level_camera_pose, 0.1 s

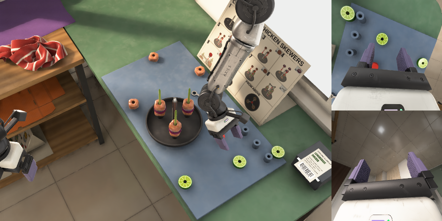R -372 823 371, 0 100 0, 99 0 -13, 94. L 218 1094 600, 43 77 -48, -74 0 -68, 56. Base. Camera 1219, 0 84 55, 100 0 0
R407706343500600500599500487094 L554774400543577452426500432056 B500500500

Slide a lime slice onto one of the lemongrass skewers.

L563781394
